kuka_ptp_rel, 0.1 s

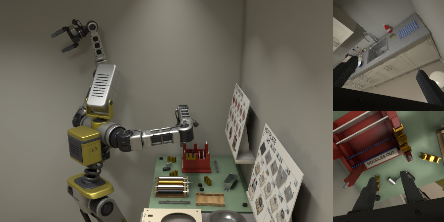R joints 98 43 -89 93 -83 97 108, 475 -204 1023, 0 1 -100, -84 -54 0, 44. L joints 150 -9 11 43 15 104 119, -22 277 1624, -78 47 -42, 59 31 -75, 110. Torso joints 408. Base. Camera -906 -1544 1806, 65 70 -29, 73 -68 -1

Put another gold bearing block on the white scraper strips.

R: PTP_REL {A1 -1.55, A2 -2.90, A3 -0.69, A4 -1.02, A5 -1.10, A6 -1.78, A7 4.90}
R: GRIP(49.4)
